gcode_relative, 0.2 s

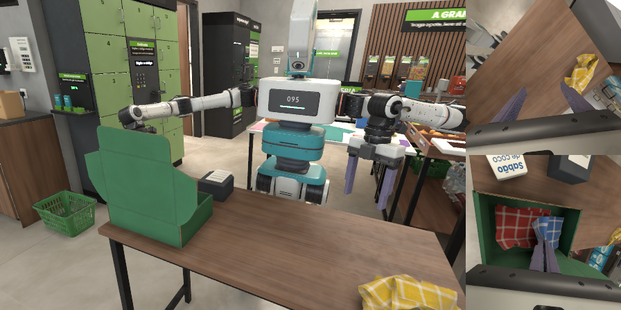R 585 -347 133, 9 43 -90, -1 90 43, 4. L 460 292 193, 6 1 -100, 56 83 4, 90. Base. Camera 1186 205 558, -85 -38 -36, -42 91 2

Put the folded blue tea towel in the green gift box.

T1 G91 G1 X0.5 Y-12.6 Z-11.8 A0.3 B-0.8 C-0.4 S2.6
